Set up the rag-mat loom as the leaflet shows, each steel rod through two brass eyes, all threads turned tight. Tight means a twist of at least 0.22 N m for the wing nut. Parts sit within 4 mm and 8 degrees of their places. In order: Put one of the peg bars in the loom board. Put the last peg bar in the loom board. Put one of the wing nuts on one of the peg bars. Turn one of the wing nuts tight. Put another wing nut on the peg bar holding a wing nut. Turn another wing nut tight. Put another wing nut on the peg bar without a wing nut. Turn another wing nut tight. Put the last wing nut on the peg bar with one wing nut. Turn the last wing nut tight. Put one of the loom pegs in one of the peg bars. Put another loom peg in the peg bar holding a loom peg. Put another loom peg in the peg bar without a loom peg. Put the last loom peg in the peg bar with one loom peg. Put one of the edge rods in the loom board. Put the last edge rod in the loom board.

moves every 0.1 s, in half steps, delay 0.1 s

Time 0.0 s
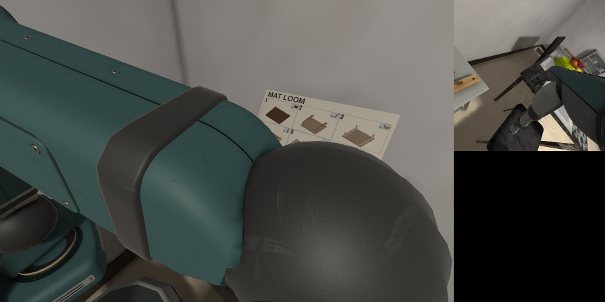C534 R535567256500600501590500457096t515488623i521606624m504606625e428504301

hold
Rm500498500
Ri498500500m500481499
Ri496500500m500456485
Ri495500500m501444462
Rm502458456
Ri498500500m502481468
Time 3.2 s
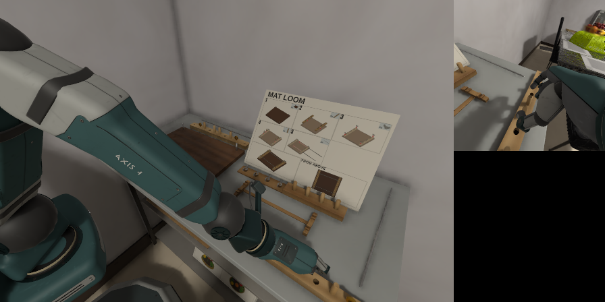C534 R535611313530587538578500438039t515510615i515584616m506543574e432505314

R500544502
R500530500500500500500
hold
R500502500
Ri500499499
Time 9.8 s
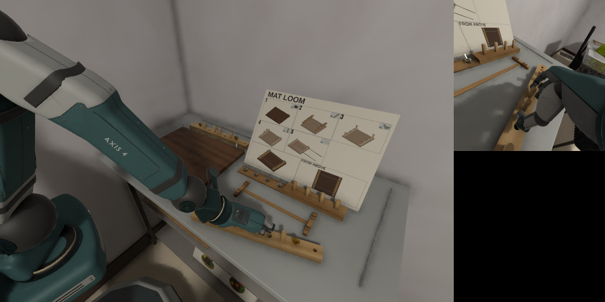C534 R513619339515592537593500463038t515510615i515583615m506543574e425501321

Rt501504494i501496495
Rt501504497i501496498
Rt501505498i501496499
Ri501495500
Rt500502499i500498499
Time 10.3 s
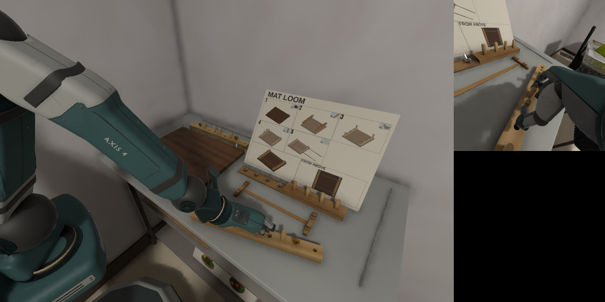C534 R513619339515592537593500463027t516517607i517575608m506543574e425501321

Rt500511497i501490496m500500498
Rt502520494i503482492m500500497
Rt502524493i504478490m500500497
Rm500500497
Rt502523492i504477490m500500497
Rm500500497
Rm500500497
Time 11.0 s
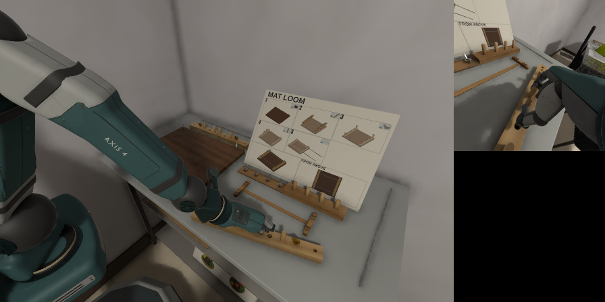C534 R513619339515592537593500463024t516519607i516575608m506543569e425501321

hold
R500488500i504477489m500500497
R500474500
R500454500t502523491m500500497
R498440501
R494426507500498502500
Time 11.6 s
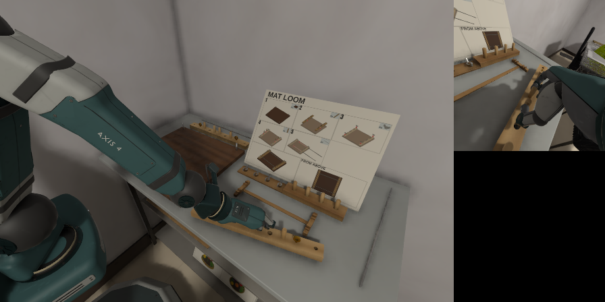C534 R513614339515592537593500463024t517520607i516575608m506544565e421500321

R488420516500496502500t501523491m500501499
R473436534500490502500
R455462555500484500500
R446484567500480500500
R443494572500478502500
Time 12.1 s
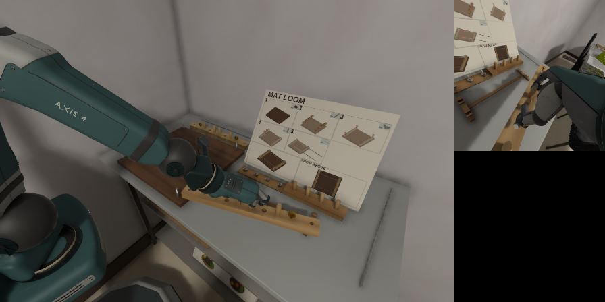C534 R507598345512592538595500469025t517520607i516575608m506544563e405496320

R442498576500478502500
R442500576500478502500
R441500578500476500500
R439500578500476500500
R439500580500476502500
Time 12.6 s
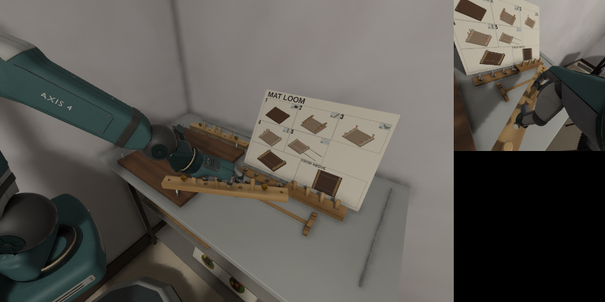C534 R492598363504592538599501488025t517520607i516575608m506544563e396495319

R439500580500474502500
R441500580500474500500
R439498580500474500500
R437498579500474502500
R437500579500474502500
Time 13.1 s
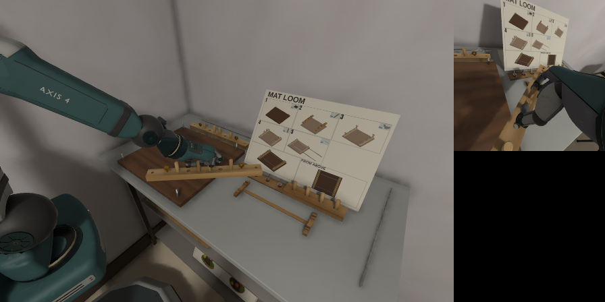C534 R477598381495593537599501510025t517520607i516575608m506544563e393495318

R439500580502474500500
R439500580502474500500
R437498579500474502500
R437500579500474502500
R437500577500474500500
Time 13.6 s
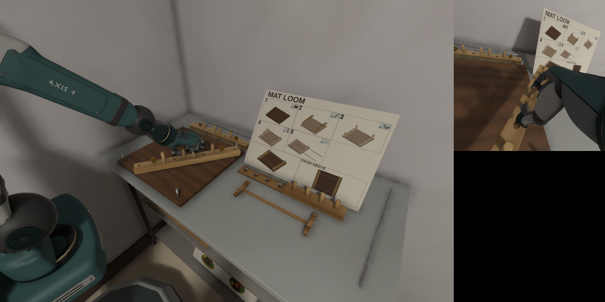C534 R461598400486593534594502533025t517520607i516575608m506544563e394495320

R437500577502476500500
R435498579501476502500
R435500579500476502500
R435500579500476500500
R437500577500478500500
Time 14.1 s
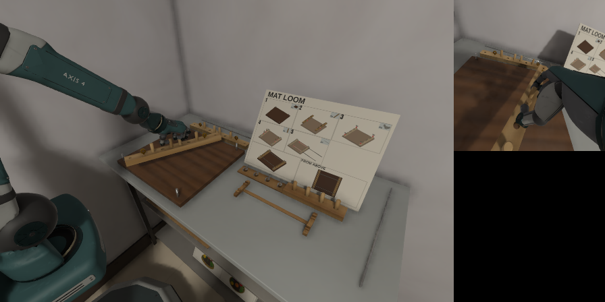C534 R446598419479593530585503552025t517520607i516575608m506544563e397495326

R437498577500480500500t500523491i505476489m500501500
R435498577500480500500
R435500577502480500500
R435500577500482500500
R436500575500482502500
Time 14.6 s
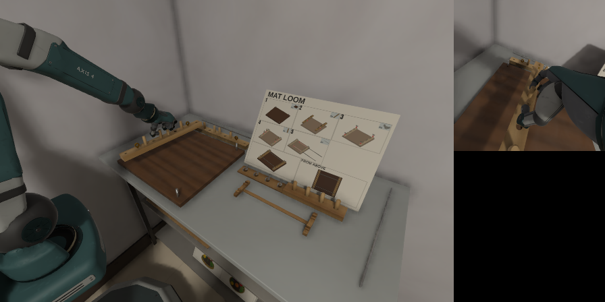C534 R429598439473593524573503569025t515520607i520574608m506545563e400498338

R436500573500482500500
R444502566500486500500
R453504556502488500500
R465510541500492500500
R478516523500494500500
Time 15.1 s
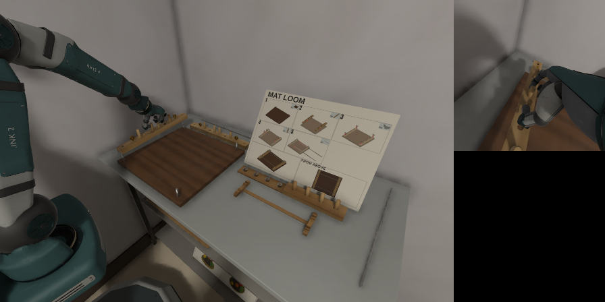C534 R416598454471593520564504577025t514520607i521574608m506545563e399500348

R489512512t504523491
R495504503
hold
hold
R500500498501502502500t505523491
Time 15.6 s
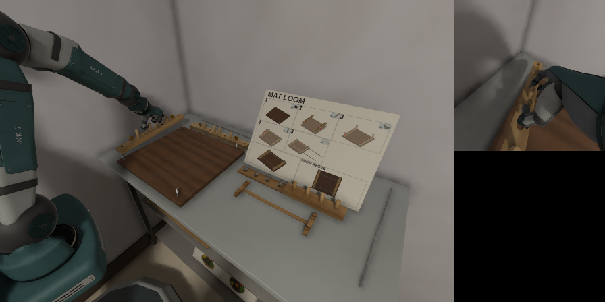C534 R413600458470593519561504579025t515520607i521574608m506545563e399502351

R502502499501506504500
R503502497501508504500
R503502497501506504500
R501502496501506504500
R501502496500508506500
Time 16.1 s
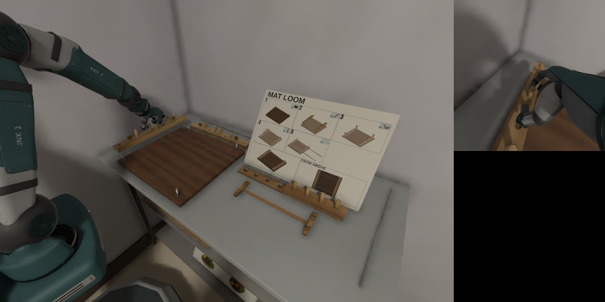C534 R414601457468592521565505576025t517520607i521574608m506545563e399502351

R503502497500508506500
R503502497503508505500
R503502497503506505500
R500502498501506504500
R500500498t504523491
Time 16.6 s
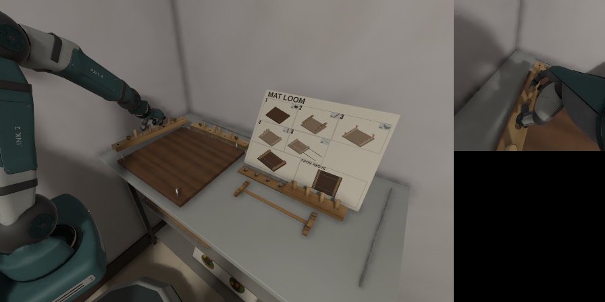C534 R414602457465590525569507572025t517520607i521574608m506545563e400502351

hold
hold
hold
R500500500500498498500
R500500500499496496500
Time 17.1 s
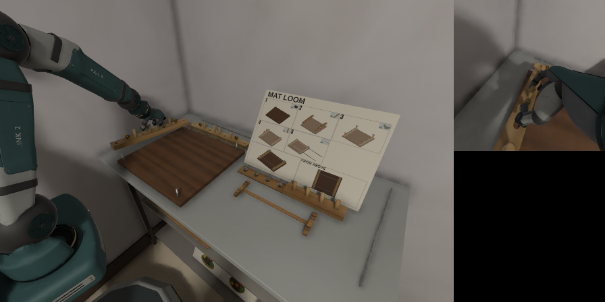C534 R414602456464590525570508571025t519520607i520574608m506545563e400502351

R500500500497494495500
R500498500497494495500
R500498500499494496500
R500498500499494496500
R500498502499494496500
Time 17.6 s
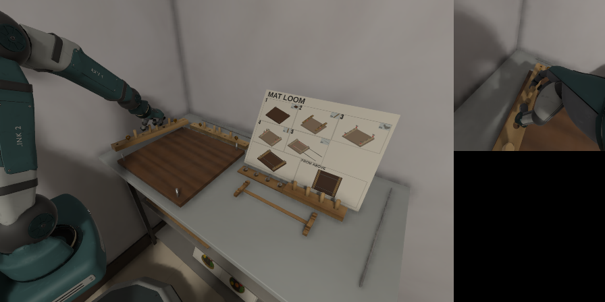C534 R414602456466592522567506574025t519520607i520574608m506545563e400502351

R500498502499494496500
hold
hold
R500504498
R500510498
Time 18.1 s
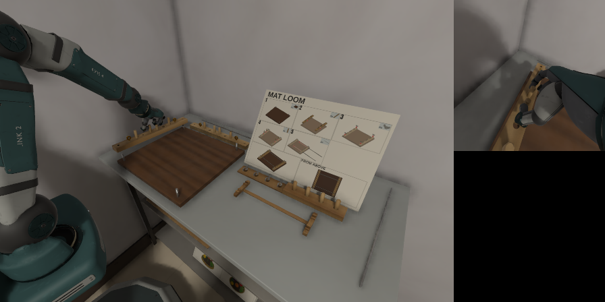C534 R414602457468593521564505576025t519520607i520574608m506545563e400502352

R502512499
R502512500
R500508500500500500500
R498504500
Rt503524490
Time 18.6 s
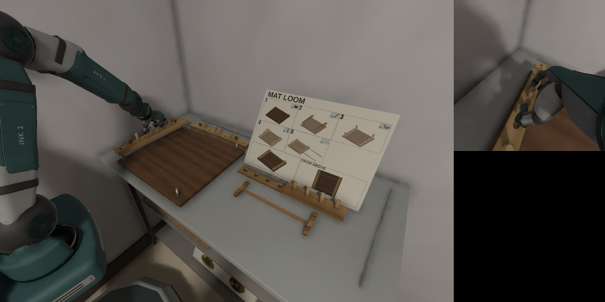C534 R414605457469593521564504576025t519519608i521574608m506545563e400503353

hold
hold
R496496501496500501500
R496490501493498502500
R496486501491498502500
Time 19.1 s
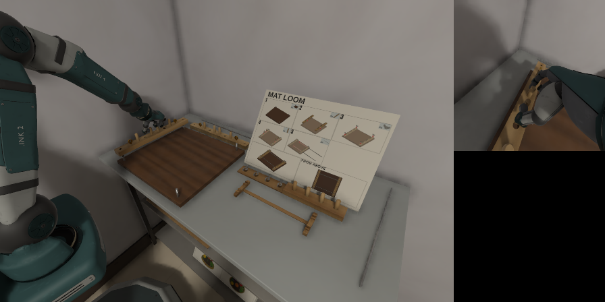C534 R414605457469593521564504577025t519520608i521574608m506545563e400503353

R496486501
R498492501496500501500
R498498501496500501500
R498504501
R498510500
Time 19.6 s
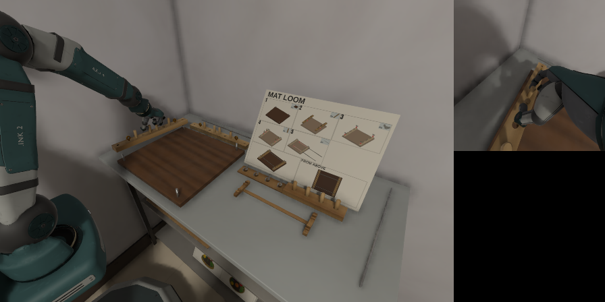C534 R414603457468593516563508577025t520520608i520574608m506545563e400502352

R498514500
R498514500
R498510501500500502500
hold
R496502501498500501500
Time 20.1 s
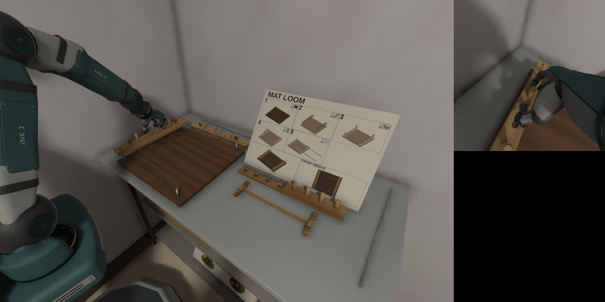C534 R414605456469593517563507577025t520519608i521574607m506545563e400503353

hold
hold
R493498502496498501500t502524490i500478490
R493494502494498500500
R495490503491498502500
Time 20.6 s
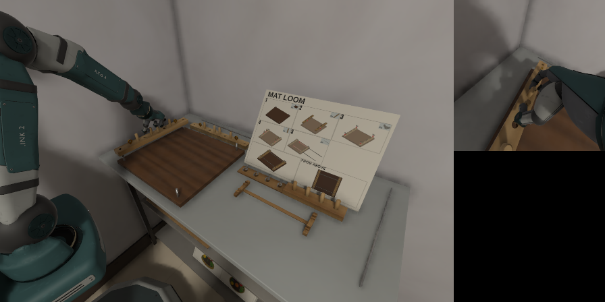C534 R414605457469594517563507577025t520520608i520574607m506545563e400503353

R496490501492498500500t498514494i502488496
R498492501494496499500t498508499i501494501
R498492501494496499500t496487507i498504509m500498512
Rt497491505i497502507
Rt498495504i498501505m500499509
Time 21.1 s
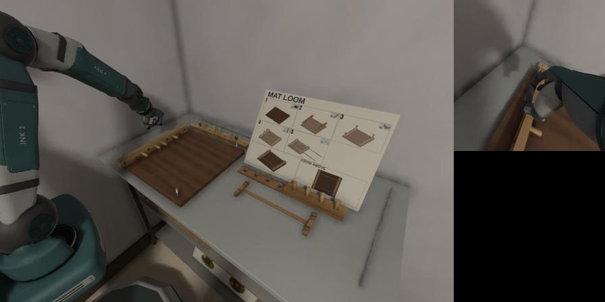C534 R414603457469594510561511578000t520541603i521553603m506544565e400503354

Rt499501501i499497501
Rt499503500i500495500
R502500499t500496500i499508500
R510508486503500497500t499484500i498521499
R520518470506498493500t496477507i496529506
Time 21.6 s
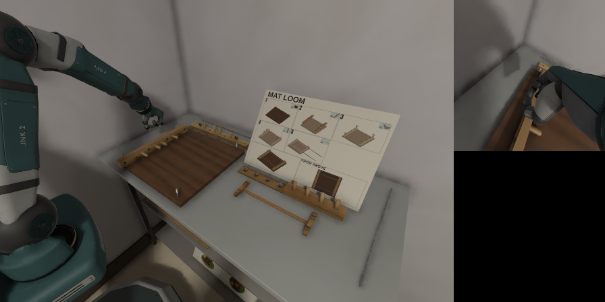C534 R414603457469595510561512579000t518535606i519554608m506543574e400503354

R533528452507496489500
R539534444507496487500t498489505
R535530451507498489500
R525522465506500493500
R515512481503500497500t500499500
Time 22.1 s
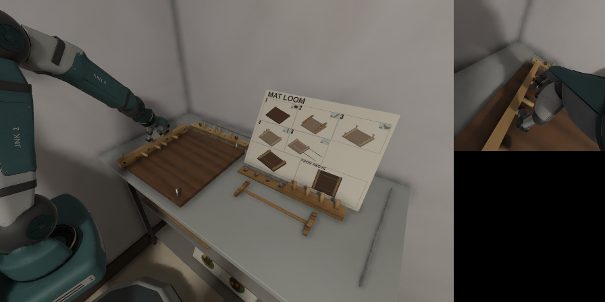C534 R421609446476596515559502580036t515512613i515582614m506543574e401501349

hold
hold
hold
hold
R500510500
R500522500
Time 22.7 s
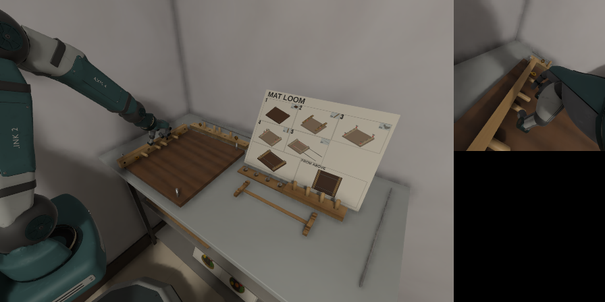C534 R423611444478596516560500580037t515511613i515583614m506543574e402501348

R502532500
R502534500
R500530500
R500524500
R500514500
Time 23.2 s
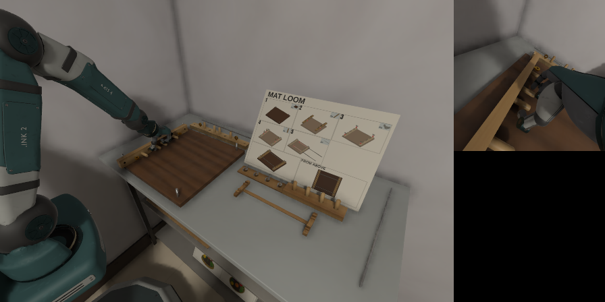C534 R423619444478596516560500580037t515511613i515583614m506543574e403503353

hold
hold
R500500498t501504495i501495493
Rt501505493
Rt501505494i501496495
Rt501504497i501496499
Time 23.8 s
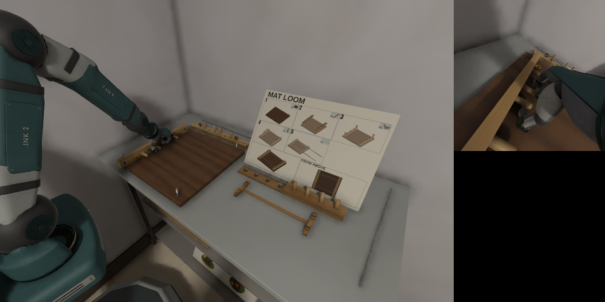C534 R423620444478596516560500580032t515514609i516578609m506543574e404504355

Rt501505499i501495500
Ri501495500
Rt500501500i500499500
Rt500503500i500498499m500500498
Rt500504499i500497498m500500497
Ri500496499m500500497
Rm500500497
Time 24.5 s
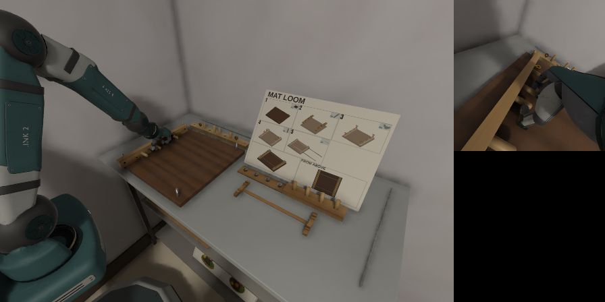C534 R423620444478596516560500580026t516518607i516575607m506544572e404504355

Rm500500497
Rm500500497
R500498500m500500497
R500492500
R500486500m500500497
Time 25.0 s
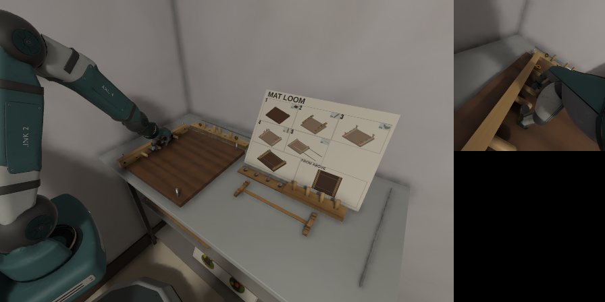C534 R423620444478596516560500580025t516519607i516575608m506544567e404504354

R500484500
R500482500
R500482500
R500482500
R500482500
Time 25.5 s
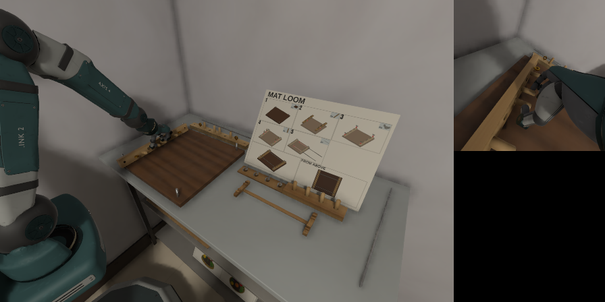C534 R423616444478596516560500580025t516519607i516574608m507544565e403503352

R500482500
R500482500
R500486500
R500490500
hold
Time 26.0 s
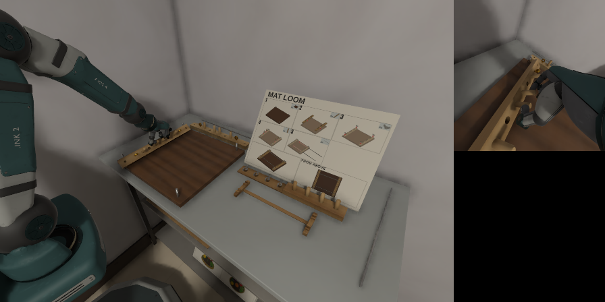C534 R423612444478596516560500580025t516519607i516574608m507544565e402501349

hold
hold
R495498505
R489498510501500502500
R484498513503500503500
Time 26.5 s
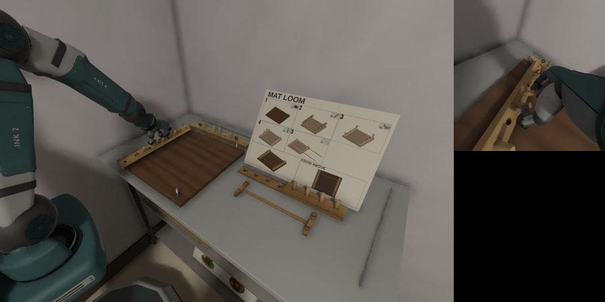C534 R422611445478596516560500580025t516519607i516574608m507544565e402501349

R483500512503500503500
R484502513
R485504511501500504500
R485504511
R485506511503500503500m500501500
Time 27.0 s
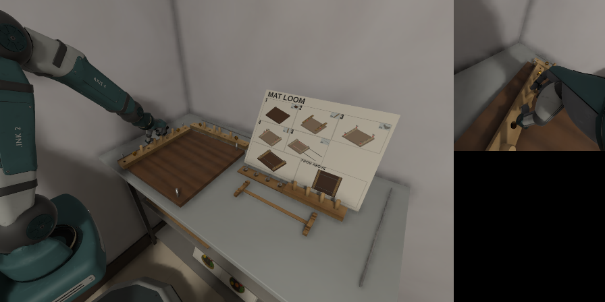C534 R419611448475595518560500580025t516519606i516574608m507544565e401502351

R490504506t500501500i500499500
Rt500498500i500502500m500499500
Rt499496501i499505500m500499500
Rt499493504i499507502
Rt499494505i499507505m500500504
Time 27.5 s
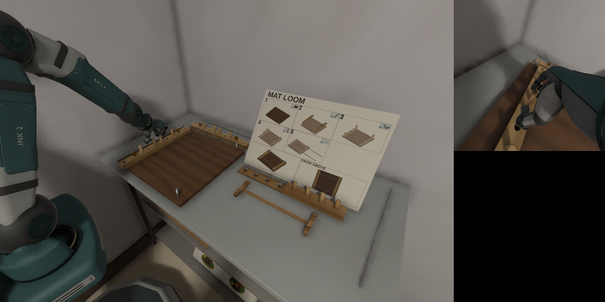C534 R417612449475595519560500580028t516517607i516576608m507543565e401502352

Ri499504504m500500506
Rm500500506
Rm500500505
Rm500500504
hold
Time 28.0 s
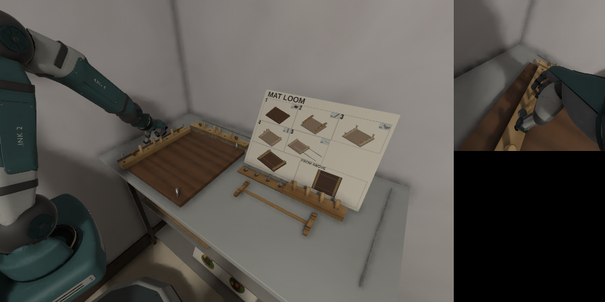C534 R417612449475595519560500580035t515512611i515582612m507543573e401502352

hold
R505506497500502500500
R510512494t501505495i501495496
R509510496
Ri501495497
Rt500504499i500497499
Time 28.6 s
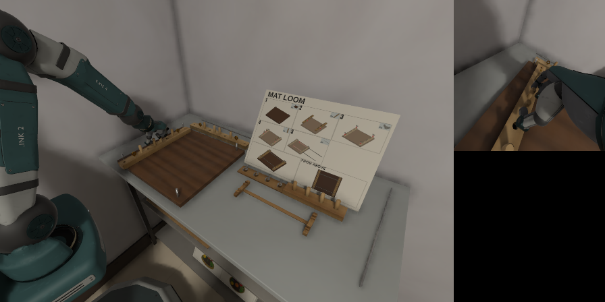C534 R418614448475595519560500580029t516516608i516578609m506543574e401503352

Rt500500499i501494500
Ri500499500
Rt500504499i500496498m500500499
Rt500509498i501493496m500500497
Rt501512498i502489496
Rm500500497
Rt501511498i502489497m500500497
Rm500500497
Rt501511497m500500497
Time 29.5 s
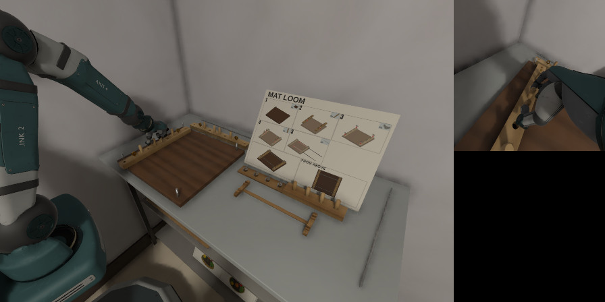C534 R418614448475595519560500580025t516519607i517574607m507543570e401503352

R500498498m500500497
R500488498
R500474500m500500497
R500460500
R500452502
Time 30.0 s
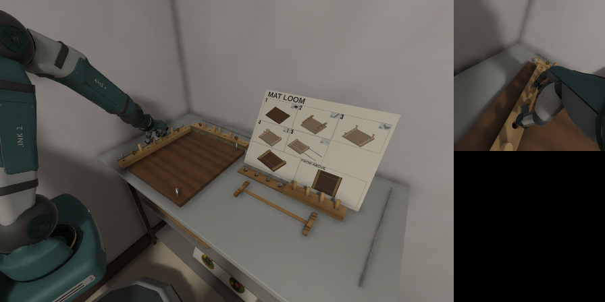C534 R418612448475595519560500580025t517519607i517575608m507543566e401502351

R498454508500502502500m500501498
R494460517499502504500
R487476528499500506500
R484490537499500506500
R485498535499502506500
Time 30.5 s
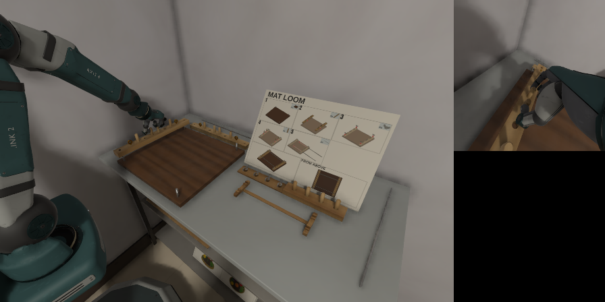C534 R417602451473594519561502579025t517519607i517575608m507544563e399500347

R489500526
R493498513
hold
R500500500500500500500
hold
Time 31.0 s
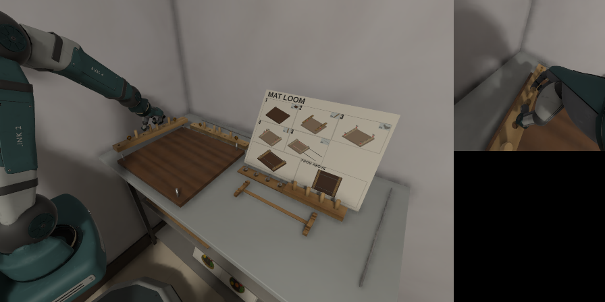C534 R414602457470594519561504579025t517519607i517575608m507544563e400502351

hold
R499498498500498500500
R499500496499496498500
R501504496
R500510498
R500512500
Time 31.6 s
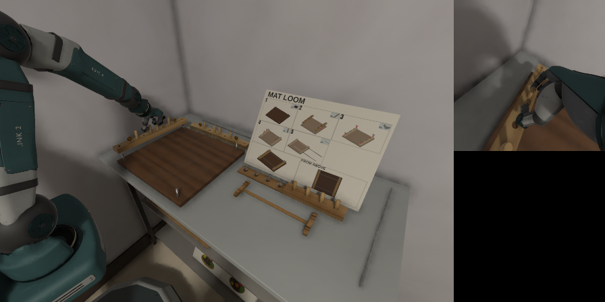C534 R414603456471594517560504580025t517519607i517575608m507544563e400502351

R500512500
hold
R500502498
hold
hold
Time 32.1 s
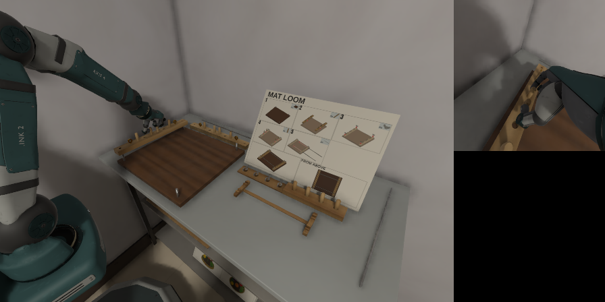C534 R414605456471594517560504580025t517519607i517575608m507544563e400503353

R500504500502500500500
R500508500504500499500
R500512500
R500510500502500500500
R500506498502500500500
hold
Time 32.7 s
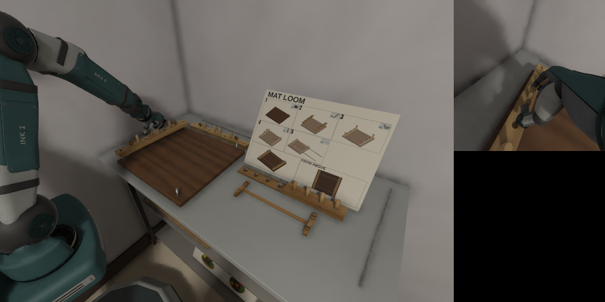C534 R414607456472594519560502580025t517519607i517575608m507544563e400503354

hold
hold
R500506502
R498512501502500500500
R498518500
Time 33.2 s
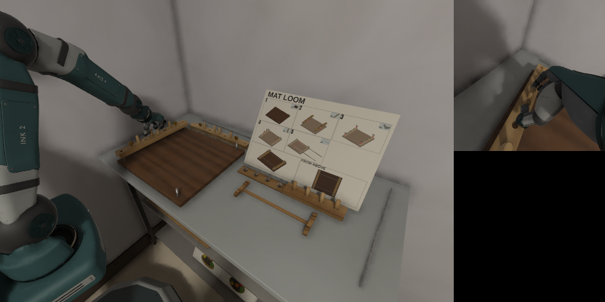C534 R414608456472594520560501580025t517519607i517575608m507544563e400503354

R498520500502500500500
R500522500502500500500
R500522500502500499500t500508498i501491498m500501500
R500512498t500503499i500497499m500501500
Rt500499500i500501500m500499500
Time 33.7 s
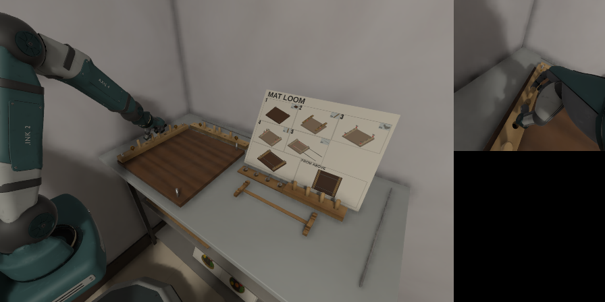C534 R414613457472593522560500580025t517519607i517575608m507544563e401505357

Rt499497501i500503500m500499500
Rt499495503i499505502
Rt497491509i499509508m500499505
Rt499494506i499507507m500500506
Ri500503504m500501507
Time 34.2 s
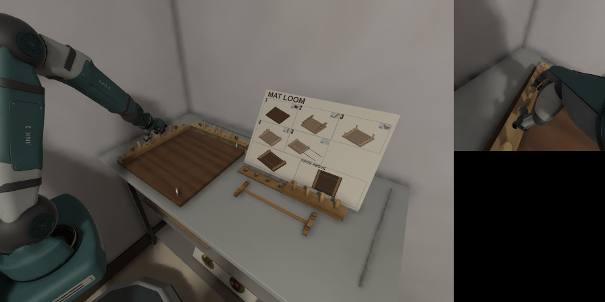C534 R414614456472593522560499580034t516514611i516581611m507544564e401505357

Ri500499500m500500506
Rm500500505
hold
hold
R500482500
